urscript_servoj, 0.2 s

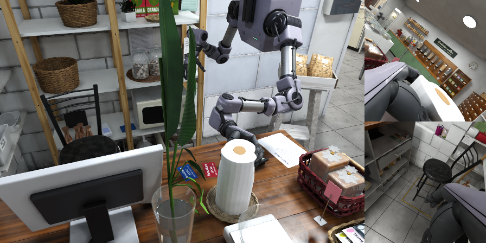R joints -1 24 137 -147 108 -153, 320 -169 204, -28 19 -94, 96 2 -28, 96, tips 15 -12 123, 26 105 124, 5 106 125, -16 106 122, -40 102 103. L joints 16 42 88 134 92 -22, 484 698 297, 56 82 -13, 81 -57 -8, 82, tips 16 8 124, 24 -89 126, 5 -90 125, -15 -90 121, -36 -85 109. Torso joints 669. Base. Camera 852 1259 838, -25 -80 -54, -95 30 -1
servoj([-0.0203, 0.4198, 2.3966, -2.5613, 1.8903, -2.6631]) # right
rq_move(0) # right
set_thumb([0.015, -0.012, 0.123]) # right
set_index([0.026, 0.105, 0.124]) # right
set_middle([0.005, 0.106, 0.125]) # right
set_ring([-0.016, 0.106, 0.122]) # right
set_little([-0.040, 0.102, 0.103]) # right
servoj([0.2728, 0.7319, 1.5337, 2.3452, 1.5988, -0.3915]) # left
rq_move(37) # left
set_thumb([0.016, 0.008, 0.124]) # left
set_index([0.024, -0.089, 0.126]) # left
set_middle([0.005, -0.090, 0.125]) # left
set_ring([-0.015, -0.090, 0.121]) # left
set_little([-0.036, -0.085, 0.109]) # left
set_torso([0.669])
set_base([0.000, 0.000, 0.0000])

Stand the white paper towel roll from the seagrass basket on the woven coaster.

servoj([-0.0203, 0.4193, 2.3970, -2.5620, 1.8911, -2.6634]) # right
servoj([0.2727, 0.7319, 1.5330, 2.3451, 1.5987, -0.3907]) # left
rq_move(6) # left
set_thumb([0.015, 0.014, 0.121]) # left
set_index([0.026, -0.103, 0.122]) # left
set_middle([0.005, -0.102, 0.123]) # left
set_ring([-0.016, -0.105, 0.118]) # left
set_little([-0.039, -0.099, 0.104]) # left
set_base([0.000, 0.000, 0.0002])
